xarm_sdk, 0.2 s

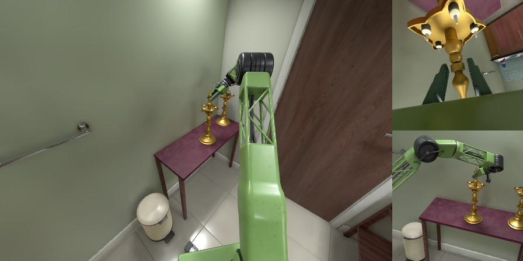R 983 -61 1092, -12 75 -65, -99 -15 0, 41. Base. Head -9 35. Camera 27 182 1504, 81 -12 -58, -15 -99 0
arm.set_servo_cartesian([982.7, -61.4, 1092.5, 179.9, 49.2, -81.3])
arm.set_gripper_position(333)
base.move(0.0, 0.0, 0.0)
head.move(-8.6, 35.5)

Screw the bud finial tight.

arm.set_servo_cartesian([982.6, -61.0, 1092.9, 180.9, 46.4, -80.0])
arm.set_gripper_position(380)
head.move(-8.5, 35.5)
